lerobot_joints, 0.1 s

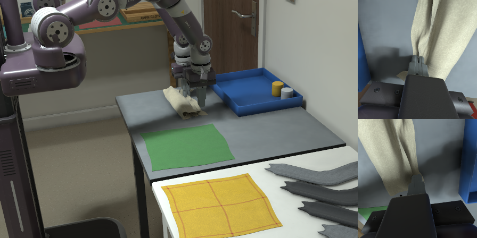R joints -13 73 -7 82 5 32 -81, 533 -73 39, 0 4 -100, 100 0 0, 0. L joints -12 69 5 78 4 26 -82, 522 87 14, 2 -4 -100, -100 0 -2, 2. Torso joints 772. Base. Camera 70 -1647 766, 21 88 -43, 97 -25 -5
{"right_j1.pos": -12.7, "right_j2.pos": 72.8, "right_j3.pos": -6.6, "right_j4.pos": 81.8, "right_j5.pos": 4.5, "right_j6.pos": 31.7, "right_j7.pos": -81.2, "right_grip.pos": 0, "left_j1.pos": -11.6, "left_j2.pos": 68.9, "left_j3.pos": 5.4, "left_j4.pos": 78.3, "left_j5.pos": 4.2, "left_j6.pos": 26.1, "left_j7.pos": -82.0, "left_grip.pos": 2, "t1.pos": 772.4, "forward.pos": 0.0, "left.pos": 0.0, "turn_left.pos": 0.0}

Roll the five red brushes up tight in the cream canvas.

{"right_j1.pos": -11.7, "right_j2.pos": 73.8, "right_j3.pos": -6.5, "right_j4.pos": 80.8, "right_j5.pos": 4.3, "right_j6.pos": 31.9, "right_j7.pos": -82.0, "right_grip.pos": 0, "left_j1.pos": -11.6, "left_j2.pos": 69.3, "left_j3.pos": 5.4, "left_j4.pos": 78.1, "left_j5.pos": 4.5, "left_j6.pos": 26.0, "left_j7.pos": -82.3, "left_grip.pos": 0, "t1.pos": 772.2, "forward.pos": -0.1, "left.pos": 0.0, "turn_left.pos": 0.0}
